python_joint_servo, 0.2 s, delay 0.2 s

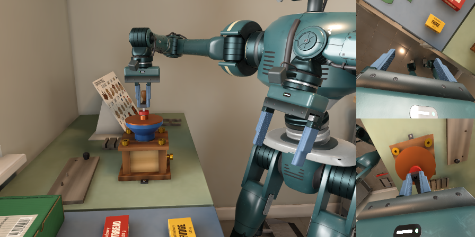R joints 92 92 -85 124 -86 96 -18, 320 -397 238, 0 -1 -100, 77 -64 0, 19. L joints 89 40 -84 136 -105 90 75, 351 93 232, 30 -11 -95, -34 -94 0, 102. Torso joints 435. Base. Camera 845 333 444, -66 -70 -28, -73 68 0
right.servo_j([1.610, 1.609, -1.483, 2.173, -1.504, 1.679, -0.314])
right.gripper.move(0.019)
left.servo_j([1.545, 0.703, -1.468, 2.373, -1.832, 1.565, 1.309])
left.gripper.move(0.102)
torso.move(0.435)
base.move(0.000, 0.000, 0.000)

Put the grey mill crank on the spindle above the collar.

right.servo_j([1.583, 1.611, -1.502, 2.180, -1.530, 1.640, -0.311])
right.gripper.move(0.010)
